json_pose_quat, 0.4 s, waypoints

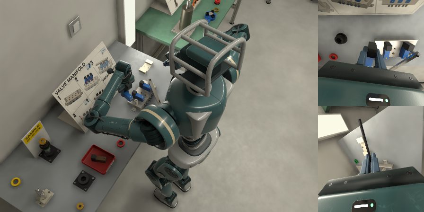R 412 -287 121, 57 4 -82, -82 -5 -58, 5. L 422 42 135, 0 0 -100, 1 -100 0, 22. Base. Camera -271 646 1419, 33 -44 -84, -74 -67 7
{"right": {"position": [0.412, -0.287, 0.121], "rotation": [0.223, -0.695, 0.652, -0.204], "gripper": 0.005}, "left": {"position": [0.422, 0.042, 0.135], "rotation": [0.001, 1.000, 0.004, -0.001], "gripper": 0.022}, "base": [0.000, 0.000, 0.000]}

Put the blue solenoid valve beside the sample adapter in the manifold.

{"right": {"position": [0.411, -0.287, 0.121], "gripper": 0.000}, "left": {"rotation": [0.000, 1.000, 0.004, -0.002], "gripper": 0.001}, "base": [0.001, -0.052, 0.057]}
